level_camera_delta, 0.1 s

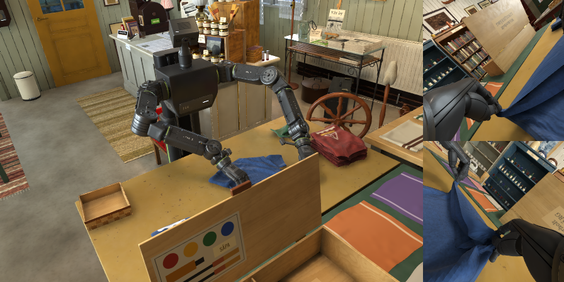R 66 828 987, 22 96 -20, 71 -30 -64, 0, tips 18 60 93, 17 72 108, 5 28 99, -11 57 103, -23 58 91. L 325 818 1045, 3 92 -38, -8 39 92, 0, tips 10 -41 103, 18 -38 104, 3 -44 106, -11 -38 102, -23 -40 92. Base. Camera 888, -4 52 86, 100 8 0

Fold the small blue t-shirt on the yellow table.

R501500500500500500500t500510491i500488500m500500500r500501500l500500500 L499522500t509467475i497519488m501514492r500499500 B500500500
